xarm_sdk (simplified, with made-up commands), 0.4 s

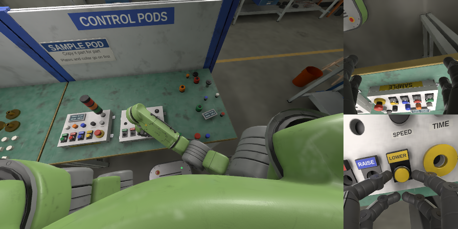R 355 99 76, 0 1 -100, -20 -98 -1, 28, tips 19 -20 145, 18 24 146, -18 9 142, -18 -8 142. L 151 576 124, 31 -9 -95, 28 96 0, 126, tips 18 74 147, 18 -74 147, -18 -74 147, -18 74 147. Base. Head -10 62. Camera 95 -9 771, 46 -8 -88, -18 -98 0
right.set_servo_cartesian([354.9, 99.2, 75.8, -179.5, 0.3, -11.8])
right.set_gripper_position(192)
right.move_thumb(18.7, -19.9, 145.4)
right.move_index(18.4, 24.5, 146.3)
right.move_middle(-18.4, 8.7, 141.7)
right.move_ring(-18.4, -8.4, 141.9)
left.set_servo_cartesian([150.9, 575.8, 124.1, -180.0, 18.9, 163.9])
left.set_gripper_position(850)
left.move_thumb(18.4, 74.0, 146.6)
left.move_index(18.4, -74.1, 146.5)
left.move_middle(-18.4, -74.1, 146.5)
left.move_ring(-18.4, 74.1, 146.5)
base.move(0.0, 0.0, 0.0)
head.move(-10.1, 62.0)

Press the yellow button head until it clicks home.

right.set_servo_cartesian([353.7, 98.0, 92.0, -179.6, 0.4, -11.9])
right.set_gripper_position(195)
right.move_thumb(18.7, -21.5, 145.9)
right.move_index(18.4, 22.9, 146.2)
right.move_middle(-18.4, 20.9, 145.8)
right.move_ring(-18.4, -21.2, 146.0)
left.set_servo_cartesian([150.7, 575.8, 124.1, -180.0, 18.9, 163.9])
base.move(0.1, -0.1, 0.0)
